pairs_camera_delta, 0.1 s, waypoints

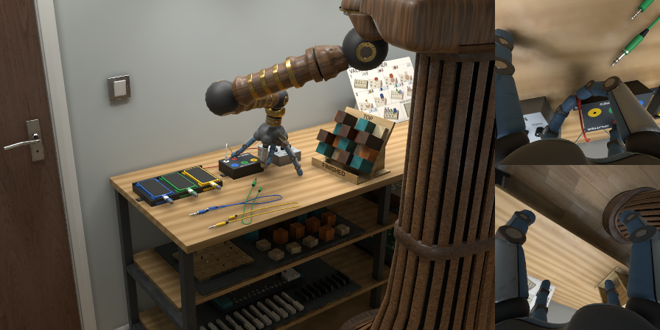R 891 -285 2314, 1 92 39, -93 15 -34, 195, tips 0 -110 179, 109 0 179, 0 109 179, -109 0 179. L 72 3 2308, -13 89 43, -33 37 -87, 5, tips 0 11 164, 136 0 165, 1 -14 164, -135 0 166. Base. Camera 938, -1 -92 -39

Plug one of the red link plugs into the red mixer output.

R: position x=+0 y=+0 z=+0 rotation rx=+0.1 ry=+0.0 rz=+0.0 thumb thumb_x=+0 thumb_y=+0 thumb_z=+0 index index_x=+0 index_y=+0 index_z=+0 middle middle_x=+0 middle_y=+0 middle_z=+0 ring ring_x=+0 ring_y=+0 ring_z=+0 | L: position x=-2 y=+0 z=+1 rotation rx=+0.0 ry=+0.0 rz=-0.3 grip=-5 thumb thumb_x=+0 thumb_y=-1 thumb_z=-1 index index_x=+0 index_y=+0 index_z=+0 middle middle_x=-1 middle_y=+3 middle_z=-3 ring ring_x=-4 ring_y=+0 ring_z=-3 | base forward=+0 left=+0 turn_left=+0.0
